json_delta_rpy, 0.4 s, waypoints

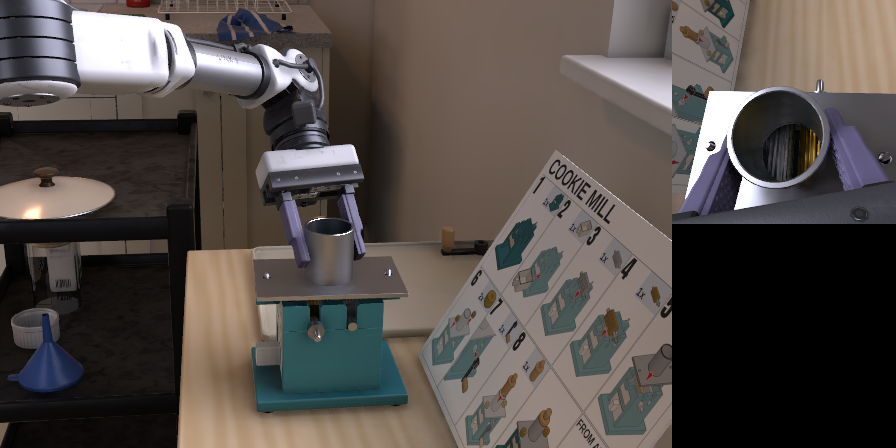R 777 -235 167, -1 -70 -71, -100 1 0, 55. Base. Camera 419 -1105 554, 36 86 -35, 93 -38 2

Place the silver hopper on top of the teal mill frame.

{"arm": {"position": {"x": 0.1, "y": -0.1, "z": -3.5}, "rotation": {"roll": -0.1, "pitch": 0.0, "yaw": 0.0}, "grip": 0.41}, "base": {"forward": 0.0, "left": -0.1, "turn_left": 0.0}}
